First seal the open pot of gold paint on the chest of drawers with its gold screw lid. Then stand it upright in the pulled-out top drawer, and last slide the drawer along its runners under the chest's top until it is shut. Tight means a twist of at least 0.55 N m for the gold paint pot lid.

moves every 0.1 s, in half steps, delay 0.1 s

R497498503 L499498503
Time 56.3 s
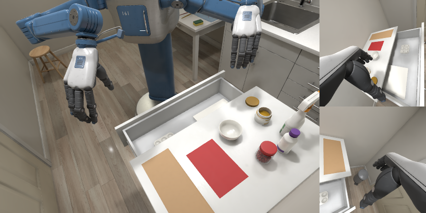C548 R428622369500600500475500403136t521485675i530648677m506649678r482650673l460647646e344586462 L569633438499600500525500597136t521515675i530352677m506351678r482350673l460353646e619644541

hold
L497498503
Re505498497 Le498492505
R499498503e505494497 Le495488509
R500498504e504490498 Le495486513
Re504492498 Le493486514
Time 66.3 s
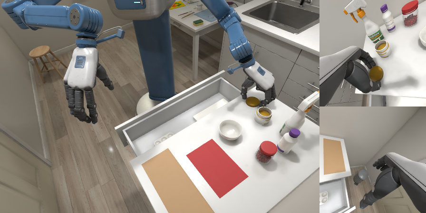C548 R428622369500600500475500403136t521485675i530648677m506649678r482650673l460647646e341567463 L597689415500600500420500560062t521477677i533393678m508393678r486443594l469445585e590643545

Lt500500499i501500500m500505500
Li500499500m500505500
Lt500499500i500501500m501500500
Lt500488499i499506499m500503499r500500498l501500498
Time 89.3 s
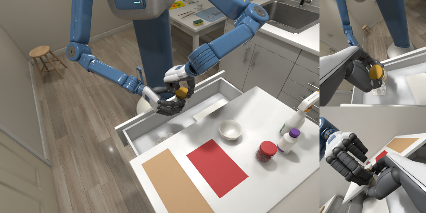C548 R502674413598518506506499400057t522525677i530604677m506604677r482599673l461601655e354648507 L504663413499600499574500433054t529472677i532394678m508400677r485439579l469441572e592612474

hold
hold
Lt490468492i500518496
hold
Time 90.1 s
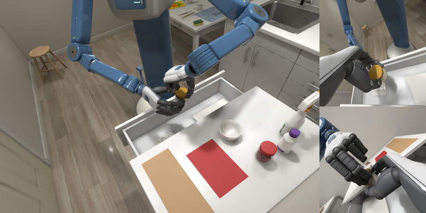C548 R501674413598518505505499400057t522525677i530603677m506603677r482599673l461601655e356650510 L504663413499600500575500434054t526472677i532394678m508399677r485439579l469441572e592612474

hold
hold
hold
hold
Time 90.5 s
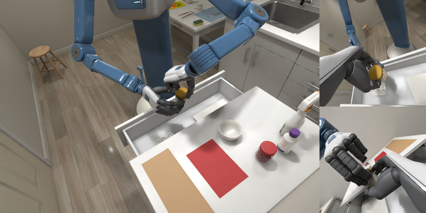C548 R501674413598518502503498400057t523524677i530603677m506603677r482599673l461601655e357652513 L505663413499600500575500434054t524472677i534395678m508399677r485439579l469441572e592612474

R500494504t501518497i499492499m500497500 L500496504499498498500
Rt501500500i500499500m500499500 L501494506499488498500
Rt500499500i500501500m500501500r500501500l500501500 L503494507497486499500
L500494504498488501500t496469492i499516497m500514496
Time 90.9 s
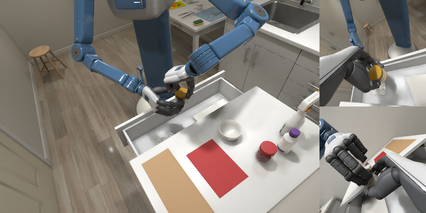C548 R501674413598518502503499400061t524522677i530604677m506603677r482599673l461601655e356651511 L505663413500600500579500439054t517472676i535396678m509397678r485439579l469441572e594612476

Rt499501500i500501500m500502500r500502500l500502500 L497496503500492500500t503470493i498515497m499516495
R500494504500496500500t499500500r500502500l500502500 L496496502500494500500
R489494505500494500500t500496500i500504500m500505500r500505500l500506500 Lt507470493
R476494505502494499500t499493499i500509500m500509500r500512500l500512500
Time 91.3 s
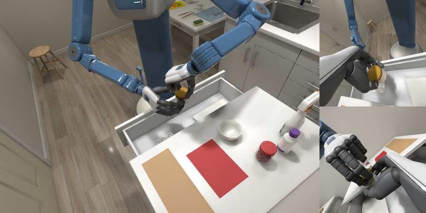C548 R501674413598518506506499400065t523521677i530608678m506607677r482602673l461605655e353647506 L505663413500600499583500444054t514471676i536396678m509396678r485439579l469441572e595611477

R454494501t499493499i500513500m500513500r500515500l500516500 Lt508470494i497515497
R438496500i499509501m500509501r500513500 L499498503
R422496508498502501500t499499500i499503500m500504501l500506499 L502510504500496500500t507469493
R414498520501506502500 L504526505500490500500
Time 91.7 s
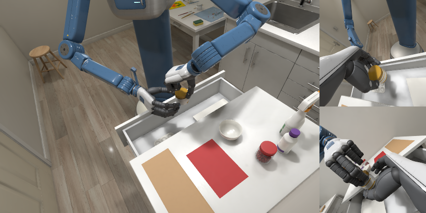C548 R491673413598518507507499400084t522514676i530620678m506619678r482618673l461620656e341639503 L505663413500600499583500444054t518472676i535396678m509397678r485439579l469441572e595612477

R435500535501508502500 L505532506500490500500
R462496537501510502500 L505526506498494501500
R481496540500510500500 L504522505498496501500t506468492
R485500538500510500500 L504524505499496498500
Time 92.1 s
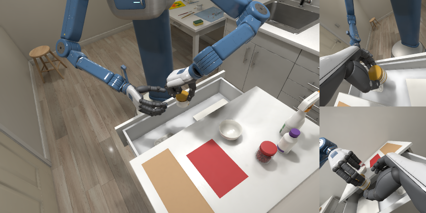C548 R479674418598520501500500400083t521514676i529618678m506618678r482619673l460621655e339650524 L506669414500600499586500449054t519472676i535396678m509397678r485439579l469441572e597613481

R482500537500512500500 L501524502499496498500
R480500538501512502500 L499522503500496500500
R478502543501514502500 L500526504500496500500
R480502547499516503500 L500532504
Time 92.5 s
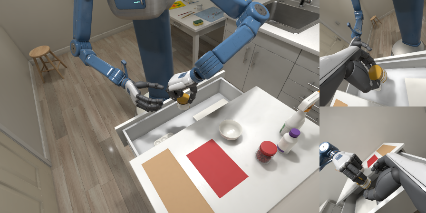C548 R475674425597522493492501400083t521514676i529618678m506618678r482619673l460621655e347661546 L507675414500600500588500452054t521472676i535395678m509398678r485439579l469441572e597614482

R482504552501516502500 L499538503500498500500
R481504553501516502500 L499540503500496500500
R481508553502518504500 L499542503
R481522555502522504500 L497548503497498499500t504468492i498517496
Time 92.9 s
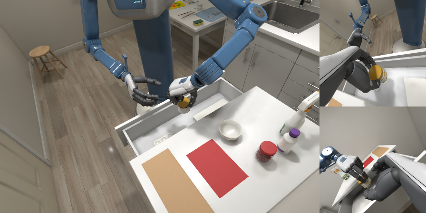C548 R470676436595526480479501402083t521514676i529618678m506618678r482619673l460621655e359668571 L507685414500600500589500454054t522472676i535395678m509398678r485439579l469441572e595618483

R483534559502524504500 L497554503497498499500
R486550560501524506500 L497562503498496501500
R495574546501524506500e616494607 L497576503500496500500
R504598531503524505500e632490584 L499586503500496500500
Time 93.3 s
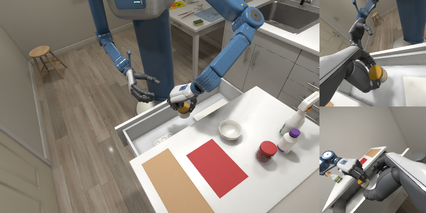C548 R466684445590530467465501406083t521514676i529618678m506618678r482619673l460621655e379668596 L507696414500600500590500456054t522472676i535395678m509398678r485439579l469441572e592623485

R512602516502520504500e617490552 L498582501499496498500
R511590506502516504500e590492522 L498570501497496499500
R510572502501512502500e567494506 L496556502497496499500
R506556504501510502500e552496502 L497542503
